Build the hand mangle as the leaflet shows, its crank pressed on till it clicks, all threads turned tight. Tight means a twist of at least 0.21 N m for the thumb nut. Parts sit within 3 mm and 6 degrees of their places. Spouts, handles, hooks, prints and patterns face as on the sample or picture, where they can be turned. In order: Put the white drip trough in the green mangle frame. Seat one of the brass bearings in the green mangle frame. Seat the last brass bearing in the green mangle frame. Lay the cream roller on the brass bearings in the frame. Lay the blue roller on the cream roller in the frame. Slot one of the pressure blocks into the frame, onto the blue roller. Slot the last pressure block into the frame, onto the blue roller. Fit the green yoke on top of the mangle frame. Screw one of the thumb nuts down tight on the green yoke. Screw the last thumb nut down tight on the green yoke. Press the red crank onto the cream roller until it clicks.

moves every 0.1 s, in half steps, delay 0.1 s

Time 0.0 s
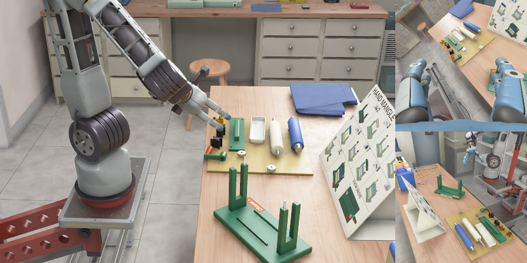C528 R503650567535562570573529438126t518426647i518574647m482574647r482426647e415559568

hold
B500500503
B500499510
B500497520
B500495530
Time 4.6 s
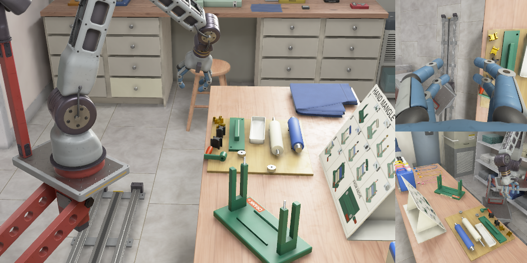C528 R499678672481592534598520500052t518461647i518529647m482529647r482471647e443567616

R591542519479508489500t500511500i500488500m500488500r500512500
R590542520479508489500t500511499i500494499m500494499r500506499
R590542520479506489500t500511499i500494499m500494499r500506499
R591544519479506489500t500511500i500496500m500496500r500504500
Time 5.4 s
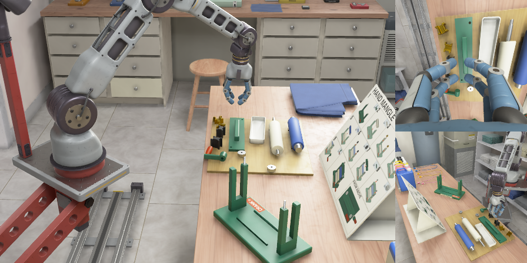C528 R541698680497600505599504486006t518486645i518508644m482508644r482492644e471591635

R546538509490502493500t500509498i500490496m500490496r500510496
R521530505t500500501i500502501m500502501r500498501
R507514502t500499501
R503506500499502499500
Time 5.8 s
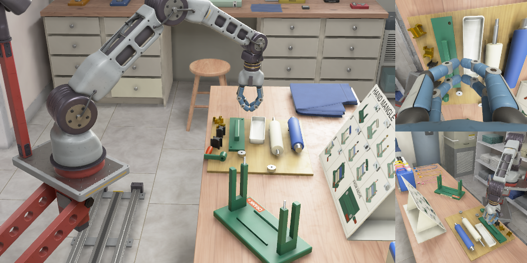C528 R548705681500600500599501486006t518488646i518509646m482510646r482490646e475598638

Ri500504501
R499500501500500500500
Rm500501500r500499500
hold
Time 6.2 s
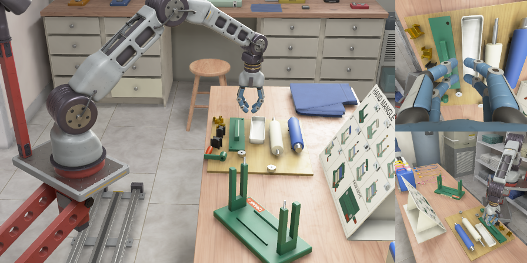C528 R548705681500600500599500485010t518487647i518513647m482513647r482487647e475598638

hold
R503510503
R505524506500498500500
R507540510
R507550510501498499500
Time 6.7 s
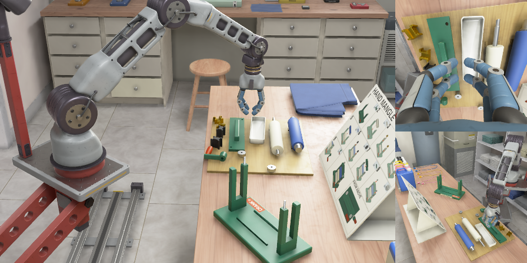C528 R549711682500600500599500486010t518487647i518513647m482513647r482487647e477601640

R507558507
R503556503
R501554501
R500548500
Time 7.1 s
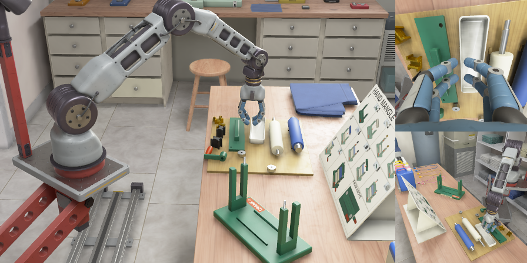C528 R550722683500600500599500486010t518487647i518513647m482513647r482487647e481607642

R500536500
R500522500
R500510500
R500504500
